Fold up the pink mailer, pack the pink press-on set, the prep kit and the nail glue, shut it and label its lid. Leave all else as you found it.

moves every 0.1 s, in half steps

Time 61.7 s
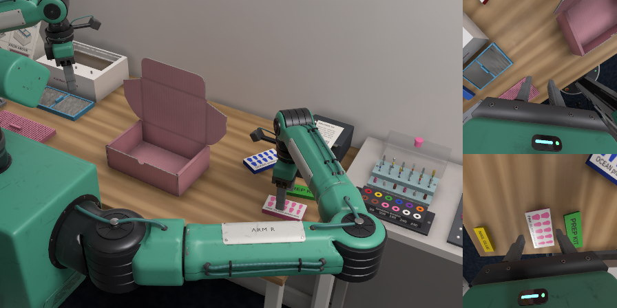C538 R543735518500600500536500593066e561678427 L403700586509599494526492404034e308663568

R506554499
R502544499
R499526498
hold
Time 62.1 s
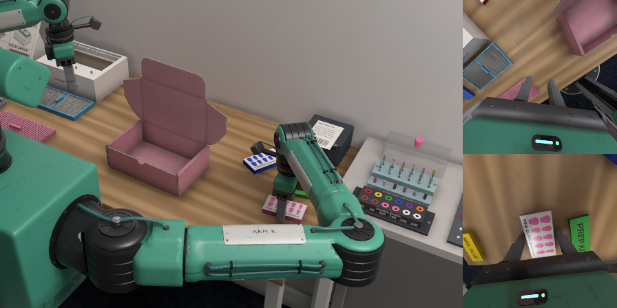C538 R544743518500600500536500593066e561681427 L403700586509599494526492404034e308663568

hold
hold
R499498498500500500497
hold
R499498498500500500497
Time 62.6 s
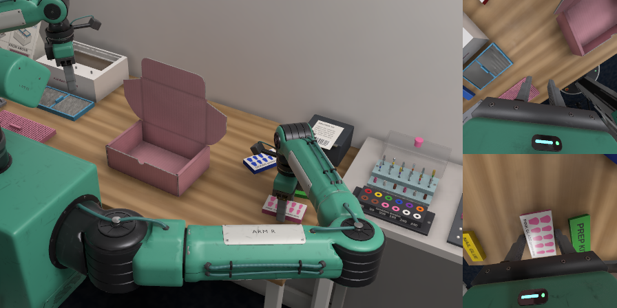C538 R544743518500600500536500593063e561681427 L403700586509599494526492404034e308663568

hold
R497498499502500499497
Re500492504
R499498498500500500497
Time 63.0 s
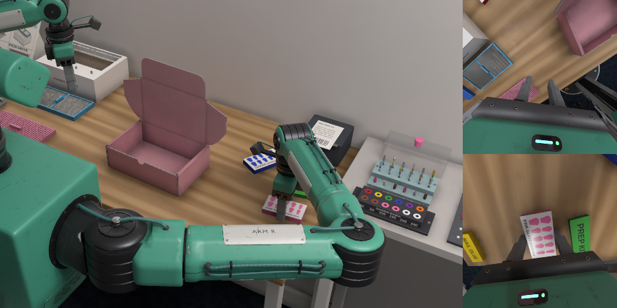C538 R544743518500600500536500593058e561681427 L403700586509599494526492404034e308663568

hold
R499498498500500500497
hold
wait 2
R500470500
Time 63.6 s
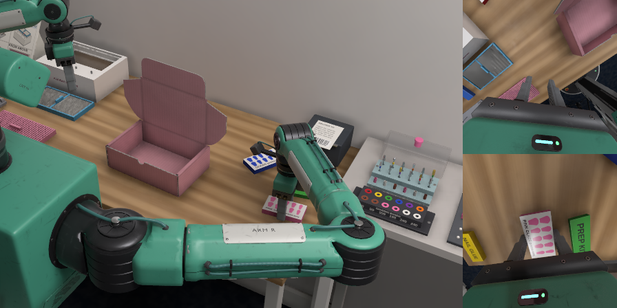C538 R544743518500600500536500593055e561680427 L403700586509599494526492404034e308663568

R500438500
R498412501
R494402501500504500500
R480404508500522500500
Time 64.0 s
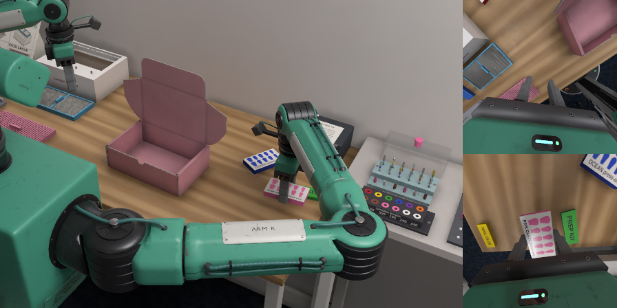C538 R543727519500600500537500593055e561676427 L403700586509599494526492404034e308663568

R461416516500542500500e495466534
R448444520499556498500e494472544
R440470524499564498500e493480547
R439488525500568500500
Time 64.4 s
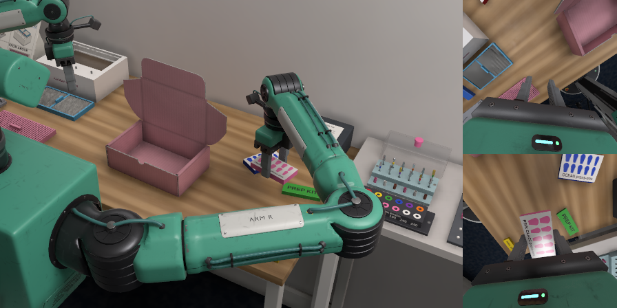C538 R533714523501600500570500572055e560670434 L403700586509599494526492404034e308663568

R438496523500570500500
R437498522500570500500
R437498522500568500500
R436498520500568500500e489490544
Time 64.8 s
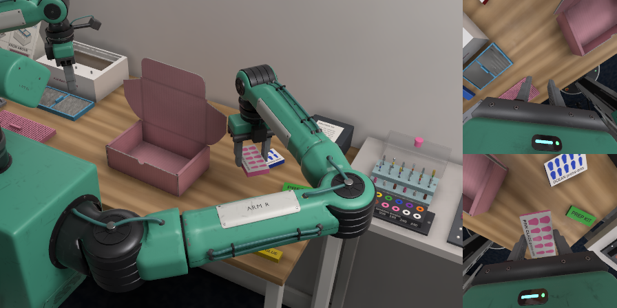C538 R521713528500600500594500533055e558668444 L403700586509599494526492404034e308663568

R437498517500570500500e486484546
R435498518500570500500e484484547
R431500520502568499500
R421502530502560499500
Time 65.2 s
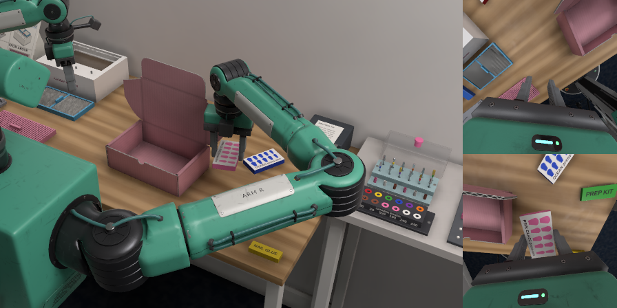C538 R505714533501600500597499475055e554665455 L403700586509599494526492404034e308663568

R413504541501550502500
R411506551501532502500
R414508556500516500500e449494589
R418510559500506500500e444494588
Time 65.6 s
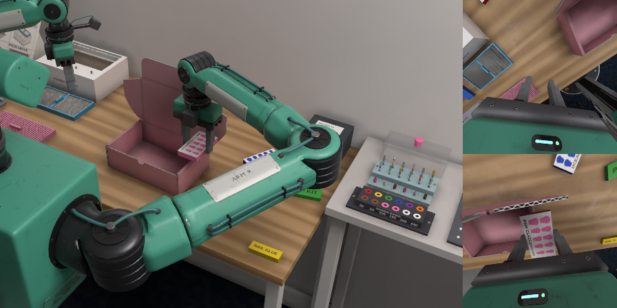C538 R486715544500600499587500451055e545664473 L403700586509599494526492404034e308663568

R422518558e445504580
R442548541e459524560
R467576524e476540537
R487592509e493552517
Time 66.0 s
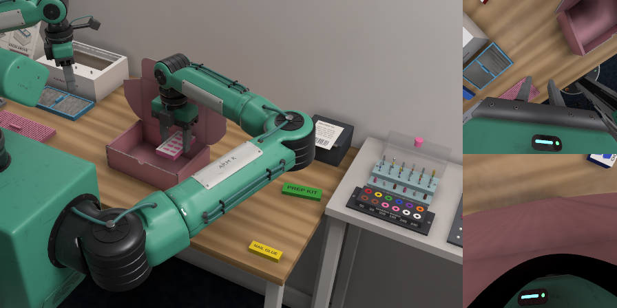C538 R473726554500600499587499450055e536667486 L402700586509599494526492404034e308663568

R497590499e499546507
R502574495
R503548496
R501522497
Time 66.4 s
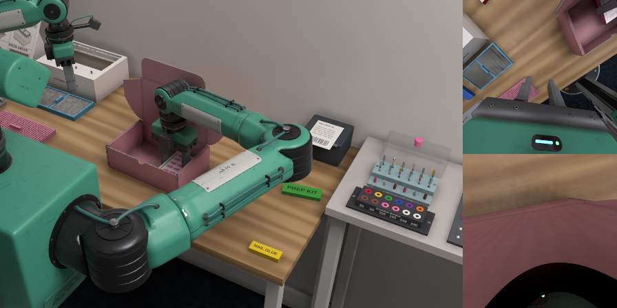C538 R473741554500600499587500450055e536676487 L403700586509599494526492404034e308663568

R501506497
hold
hold
R501500497500500500509
hold
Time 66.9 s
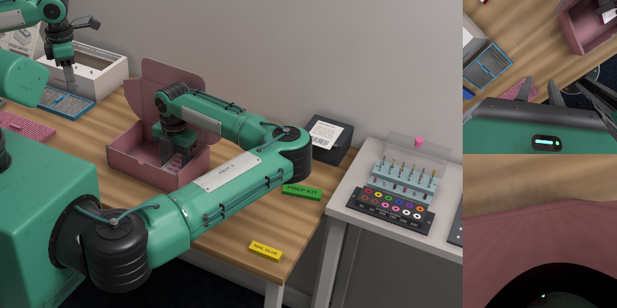C538 R473743554500600500587500450055e536676487 L403700586509599494526492404034e308663568

hold
hold
R499482498
R499456498
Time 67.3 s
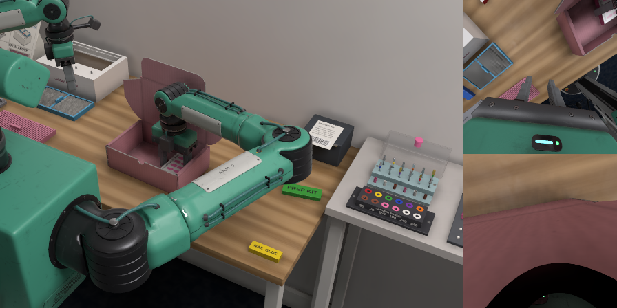C538 R473743554500600499587500450064e536676487 L403700586509599494526492404034e308663568

R501428497
R502408499
R512408489e506452486
R533420472
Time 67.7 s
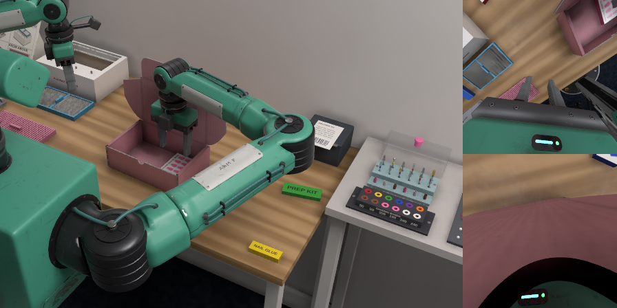C538 R474724554500600500587500450064e537667485 L403700586509599494526492404034e308663568

R555444454
R572468443
R580482438500502500500
R583486439500508500500e547500417
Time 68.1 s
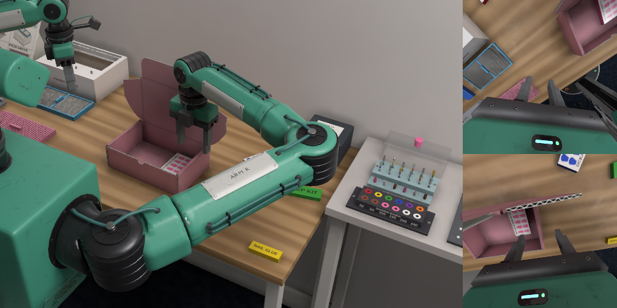C538 R486716544500600500587500450064e547664470 L403700586509599494526492404034e308663568

R585486447500518500500e541498418
R589490454500528500500e533502424
R594494465499542498500e528506429
R598498476499556498500e521504440
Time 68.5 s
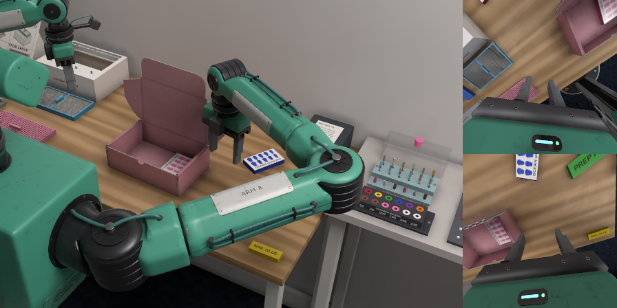C538 R505714533500600500577501436064e555664452 L403700586509599494526492404034e308663568

R600498489500564500500
R601498499500566500500
R602498506499566498500
R600500511499566498500
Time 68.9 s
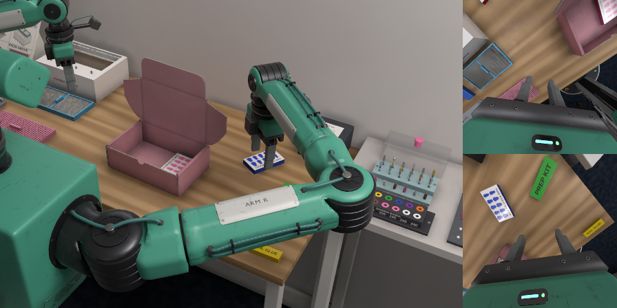C538 R530713532500600500532500405064e558666443 L403700586509599494526492404034e308663568

R598504515500566500500
R598512515500564500500e500500500
R585532512501554497500e500508504
R563558508501540497500e502524504
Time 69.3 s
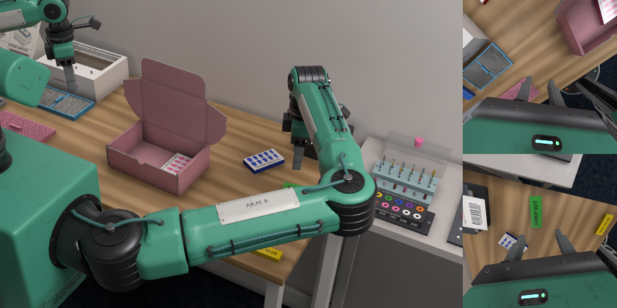C538 R549716535499600500490499400064e558667442 L403700586509599494526492404034e308663568

R536574504501524497500e502532508
R514566502e501524506
R500544500500502500500
R496516497
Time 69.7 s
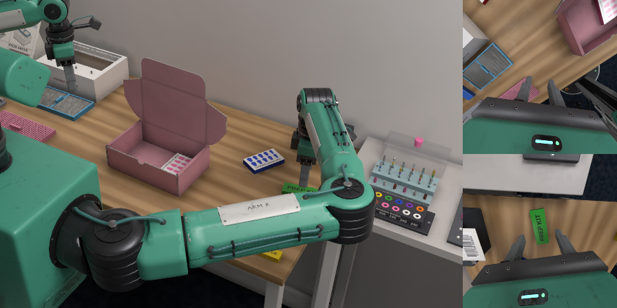C538 R557730536500600499475499403064e558672443 L403700586509599494526492404034e308663568

hold
hold
hold
R495524498502500499483
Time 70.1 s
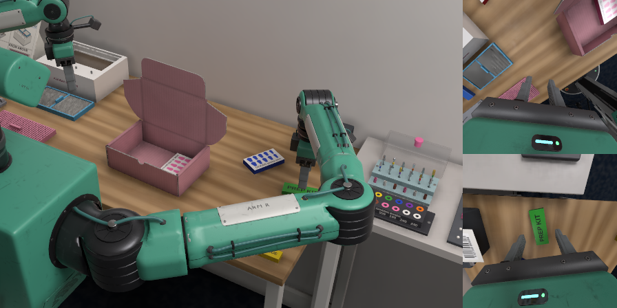C538 R556731536500600500475499403064e558672442 L403700586509599494526492404034e308663568

R492550497
R494554497
R496544497
R497524499500500500500
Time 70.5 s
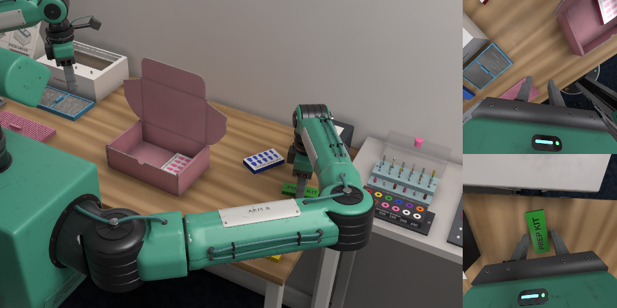C538 R555742535500600500475500403047e559677442 L403700586509599494526492404034e308663568

hold
hold
hold
R499498498500500500497
hold
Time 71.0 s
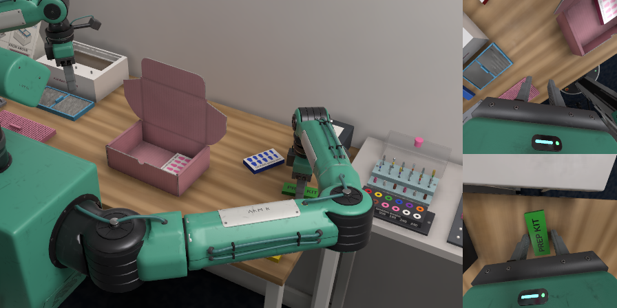C538 R555743535500600500475500403044e559677443 L403700586509599494526492404034e308663568

R499498498500500500497
hold
R499498498500500500497
hold
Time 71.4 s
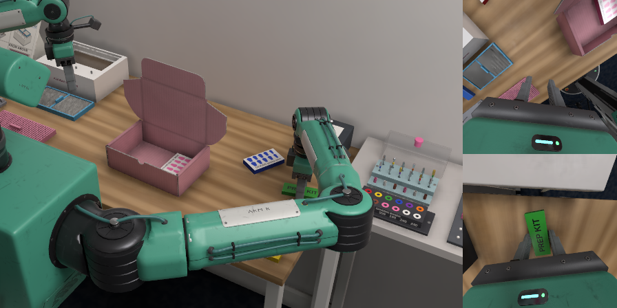C538 R555743535500600500475500403038e559677443 L403700586509599494526492404034e308663568

R499498498500500500497
hold
R499498498500500500497
hold
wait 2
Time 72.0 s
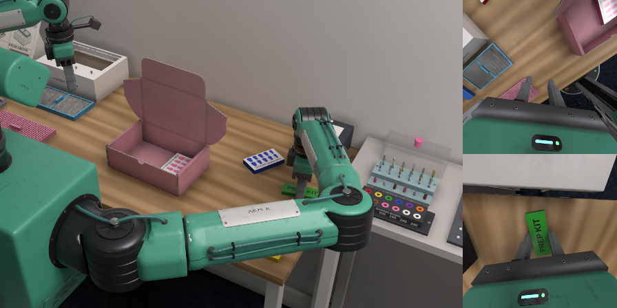C538 R555743535500600500475500403035e559677443 L403700586509599494526492404034e308663568

R496468497
R495436494e500476496
R493410490e500466491
R486400487500496500500e499462489
